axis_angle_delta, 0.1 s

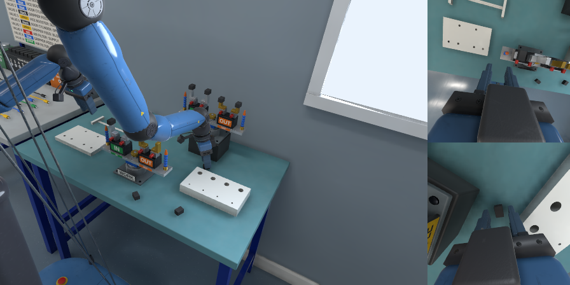R 565 -294 35, 14 -16 -98, -74 -67 0, 41. L 336 100 253, 34 2 -94, 3 -100 -1, 30. Base. Camera -327 -715 779, 77 34 -55, 46 -88 10

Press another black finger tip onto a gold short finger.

right position: 0.1 -0.1 -1.4; rotation: -0.49 -0.64 0.59 0.2
left position: 0.0 0.0 0.0
base: 0.0 0.0 0.0
